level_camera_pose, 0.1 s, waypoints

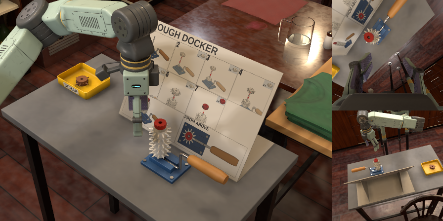R -55 691 807, 0 100 0, 4 0 -100, 80. Camera 1723, 1 64 77, 100 -1 0
R486673452500600500504500400080

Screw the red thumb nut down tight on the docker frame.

done
